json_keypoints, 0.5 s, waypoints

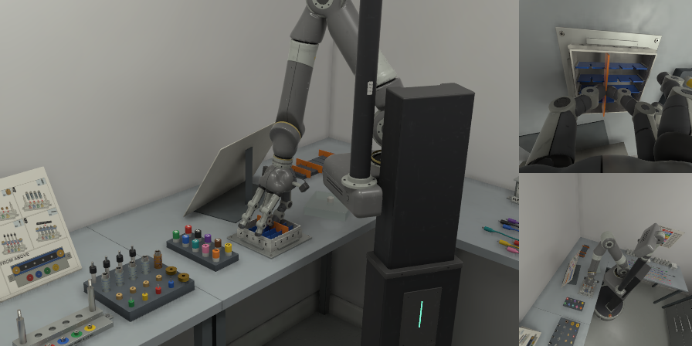R 242 289 59, 0 14 -99, -51 85 12, 0, tips 0 -11 175, 30 95 176, 0 9 176, -30 102 174. Camera -1583 871 976, 89 -26 -37, -28 -96 1
{"arm": {"points": [241.9, 272.6, 177.9, 247.0, 280.9, 57.9, 236.7, 297.9, 60.2], "thumb": [0.0, -11.0, 174.5], "index": [30.3, 95.1, 175.5], "middle": [0.0, 8.6, 176.4], "ring": [-30.3, 101.9, 174.0]}}

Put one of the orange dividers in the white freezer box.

{"arm": {"points": [242.0, 272.5, 165.5, 247.1, 280.7, 45.5, 236.8, 297.7, 47.9], "thumb": [0.0, 3.6, 167.6], "middle": [0.0, -13.2, 165.7], "ring": [-30.3, 108.6, 169.8]}}
